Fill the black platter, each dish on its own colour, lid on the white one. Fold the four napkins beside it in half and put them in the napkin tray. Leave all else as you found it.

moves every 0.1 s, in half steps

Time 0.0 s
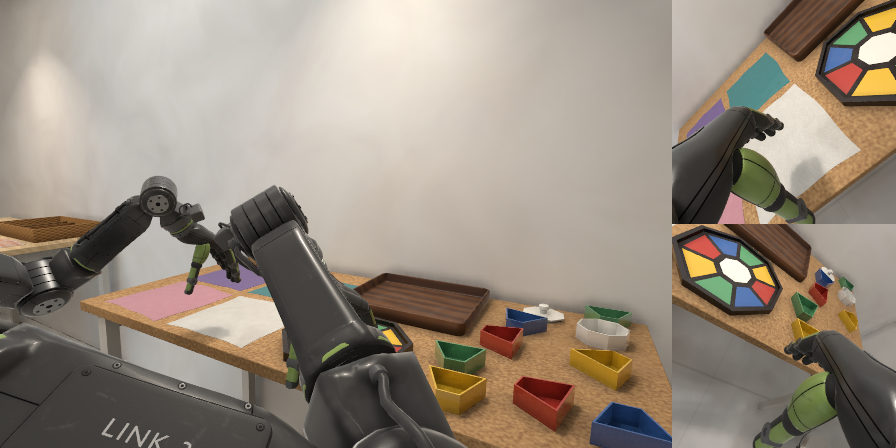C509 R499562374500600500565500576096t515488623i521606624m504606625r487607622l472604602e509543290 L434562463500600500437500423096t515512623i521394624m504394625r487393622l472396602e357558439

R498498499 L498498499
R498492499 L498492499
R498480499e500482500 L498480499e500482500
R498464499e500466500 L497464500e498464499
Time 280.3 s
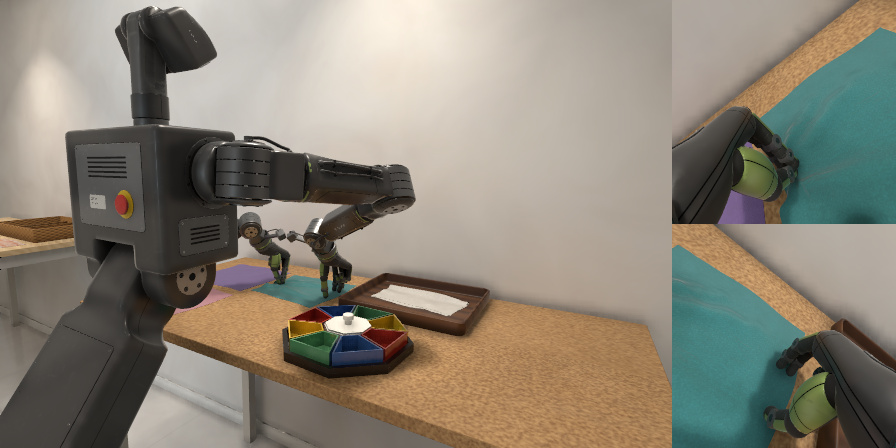C509 R500591539497600505552498585047t515516624i524578626m506577626r490540566l479539560e530510460 L457591568506600499447503415000t516464623i522457623m506454625r490457556l478459551e367556532

R498502501
R499504498
R499504498m501501500
Rt501500501
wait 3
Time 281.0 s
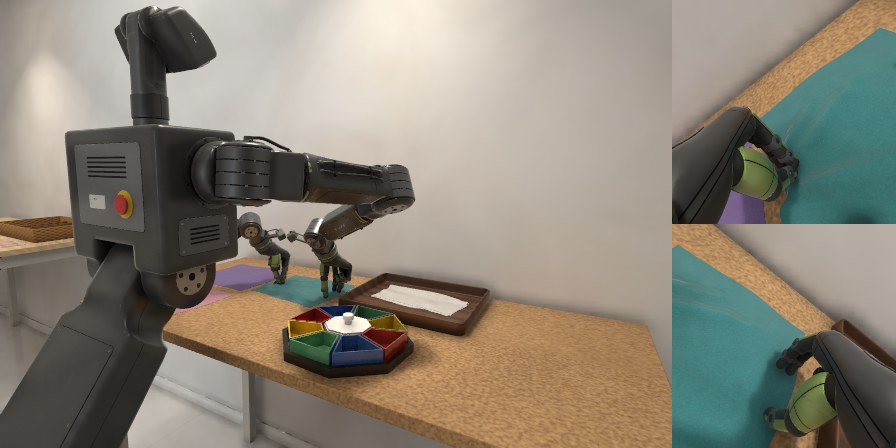C509 R500591539497600504552498585048t514515625i524578626m507578626r490540566l479539560e530510460 L457590568506600500447503415000t516464623i522457623m506454625r490457556l478459551e367556532

Rt502501500
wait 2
Rt501505500i500494500m500494500
hold
R499502498i500494500m500494500
Rt501505500i500494500m500494500
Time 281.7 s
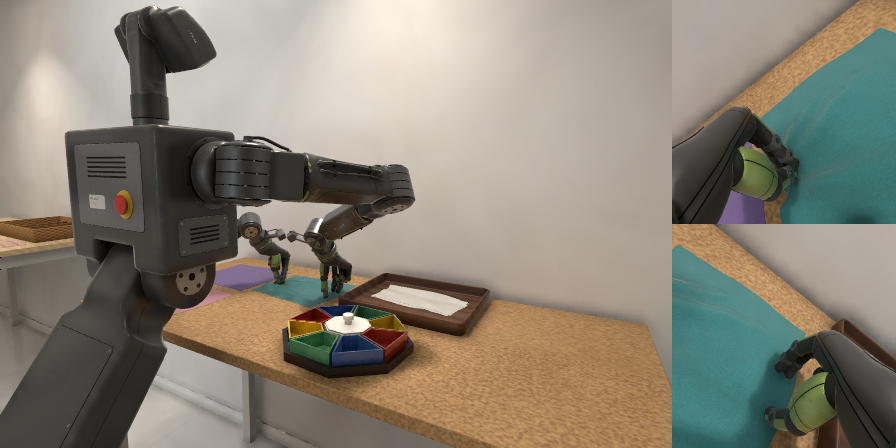C509 R500591539496600504552498585041t514516625i524572626m507572626r490540566l479539560e530510460 L457590568506600500447503415000t516464623i522457623m506454625r490457556l478459551e367556532

Rt501505500i500494500m500494500
Rt501506500i500494500m500494500
Rt501507500i500494500m500494500
Rt501502500i500494500m500494500
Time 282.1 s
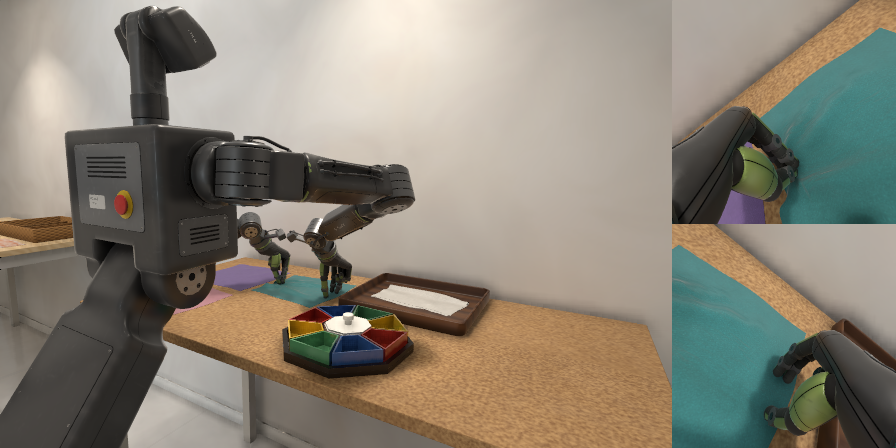C509 R500591539496600504552498585034t514517625i524565626m507566626r490540566l479539560e530510460 L457590568506600500447503415000t516464623i522457623m506454625r490457556l478459551e367556532

Ri500494500m500494500
Ri500494499m500494499
R499504498i500494499m500494499
Ri500494500m500494500
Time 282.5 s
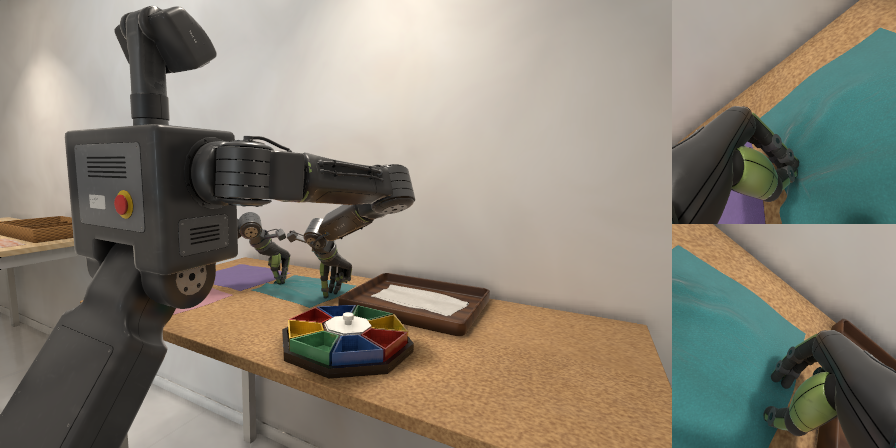C509 R500591539496600504552498585026t514516625i524557625m507557625r490540566l479539560e530510460 L457590568506600499447503415000t516464623i522457623m506454625r490457556l478459551e367556532

Rm500495500
Ri500495500m500495500
Ri500494500m499494500
Ri500494499m499495500
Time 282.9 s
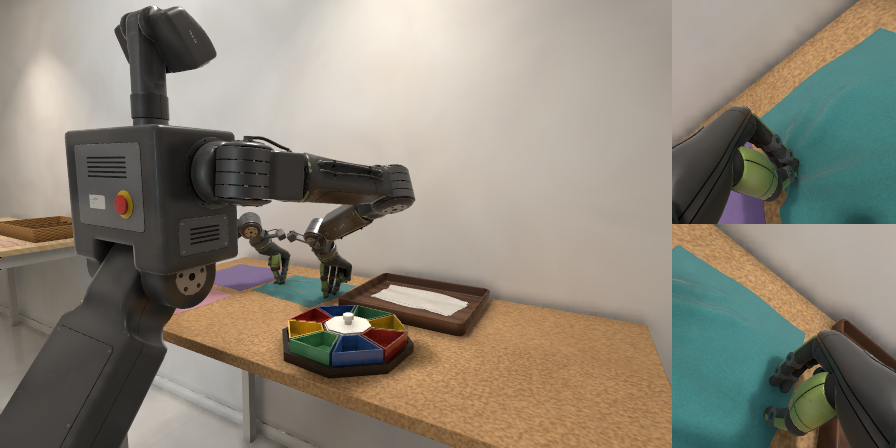C509 R500591539496600504552498585019t514516625i524551626m507551626r490540566l479539560e530510460 L457590568506600500447503415000t516464623i522457623m506454625r490457556l478459551e367556532

Rt501513499i499497499m499497499
Rt502528494i497491496m499491494r500501498l500500498
Rt504541487i495487493m498485490r500500497l501500497
R502502499t505538485i495487493m498484491
